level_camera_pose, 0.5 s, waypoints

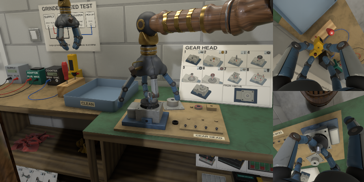R 40 290 706, 0 100 -1, -22 1 97, 22, tips 0 -21 162, 116 0 177, 0 20 162, -115 0 177. L -392 120 1171, 0 100 0, -27 0 -96, 52, tips 0 36 179, 36 0 179, 0 -35 178, -35 0 179. Base. Camera 1251, -1 33 94, 100 4 0
R510572427500600499478501597022t500500500i500500500m500500500r500500500 L402530543500600500473500404052t500500500i500500500m500500500r500500500 B500500500

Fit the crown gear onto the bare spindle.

R510578427500600500478500597007t500511492m501483488 Li500500499
